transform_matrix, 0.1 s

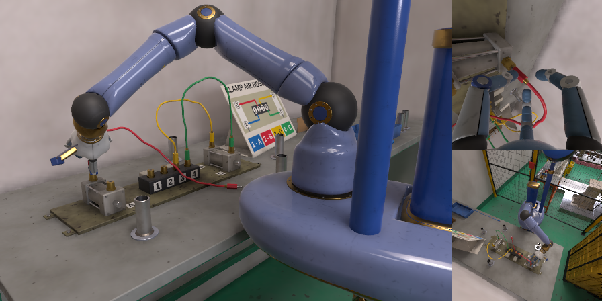R 633 164 136, 65 -43 -62, 52 -34 78, 36, tips 0 -25 147, 23 13 147, -23 14 147. Base. Camera -154 749 428, 51 -81 -29, -85 -53 -1
matrix: 0.546 0.525 0.653 0.633 0.838 -0.339 -0.428 0.164 -0.003 0.781 -0.625 0.136; gripper: 0.036; thumb: 0.000 -0.025 0.147; index: 0.023 0.013 0.147; middle: -0.023 0.014 0.147
base: 0.000 0.000 0.000

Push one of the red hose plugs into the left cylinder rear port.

matrix: 0.545 0.525 0.654 0.633 0.839 -0.337 -0.428 0.164 -0.004 0.781 -0.624 0.136; gripper: 0.033; thumb: 0.000 -0.022 0.147; index: 0.021 0.011 0.147; middle: -0.021 0.012 0.147
